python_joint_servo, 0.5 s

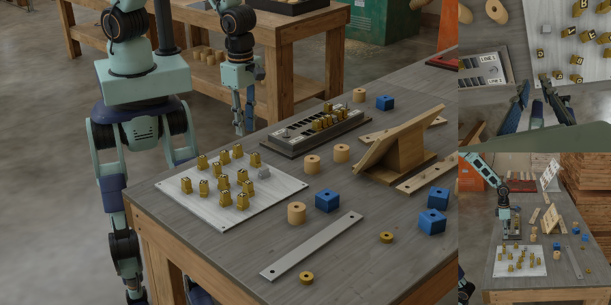R joints -33 27 -2 115 2 38 2, 402 228 89, 0 0 -100, 48 -88 0, 27. Torso joints 399. Base. Camera 1637 -174 704, -85 24 -47, 31 95 -7
arm.servo_j([-0.581, 0.464, -0.037, 2.009, 0.028, 0.663, 0.027])
arm.gripper.move(0.027)
torso.move(0.399)
base.move(0.000, 0.000, 0.000)

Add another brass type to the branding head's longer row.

arm.servo_j([-0.554, 0.491, -0.065, 2.051, 0.054, 0.599, 0.077])
